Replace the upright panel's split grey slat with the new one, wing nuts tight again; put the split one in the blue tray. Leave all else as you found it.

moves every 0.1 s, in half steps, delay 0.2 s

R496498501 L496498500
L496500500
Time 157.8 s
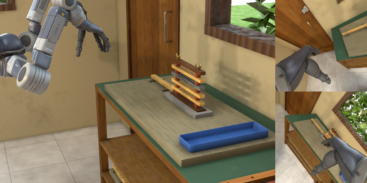C519 R454597651500600500574500567096t515488623i521606624m504606625r487607622l472604602e410607595 L424587761500600500426500433096t515512623i521394624m504394625r487393622l472396602e374603725

R497500499
R497500499e499502498 L498500501e499500498
Re497500499 Le501498497
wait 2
Re497500497 Le501502497
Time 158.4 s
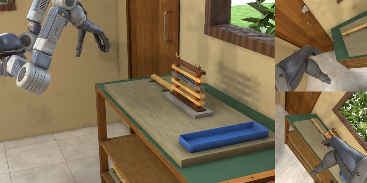C519 R454597651500600500574500567096t515488623i521606624m504606625r487607622l472604602e410607595 L424587761500600500426500433096t515512623i521394624m504394625r487393622l472396602e374603725

hold
Re495498498 Le500500496
Re492500497 Le500502496
Re492496497 Le498498494
Re493498498 Le498500494
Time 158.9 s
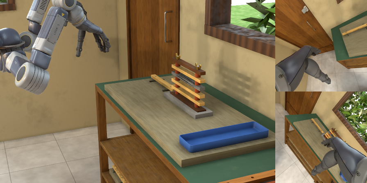C519 R454597651500600500574500567096t515488623i521606624m504606625r487607622l472604602e409607594 L424587761500600500426500433096t515512623i521394624m504394625r487393622l472396602e375603724

Re491496499 Le498498494
Re489496500 Le495498493
Re489498500 L496502500e495498493
Re489498500 Le493498494
Re487496501 Le493496494
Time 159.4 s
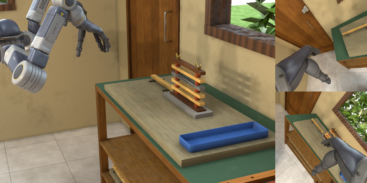C519 R454597651500600500574500567096t515488623i521606624m504606625r487607622l472604602e406605594 L424587761500600500426500433096t515512623i521394624m504394625r487393622l472396602e374602723

Re485494501 Le492494495
Re484496504 Le492494495
R496500501e484496504 Le490494495
Re482496505 Le490494495
Re483494506 Le488492496
